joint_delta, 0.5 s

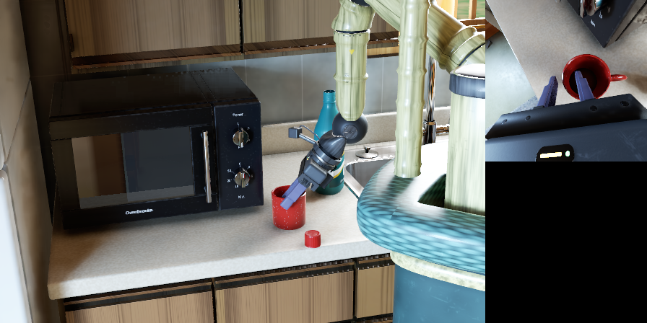R joints -75 55 -1 124 138 38 2, 109 495 247, -25 56 -79, 91 41 0, 34. Torso joints 869. Camera -1191 -263 913, 78 52 -35, 55 -84 -4

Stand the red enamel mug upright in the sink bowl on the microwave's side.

R495519498487509507494500
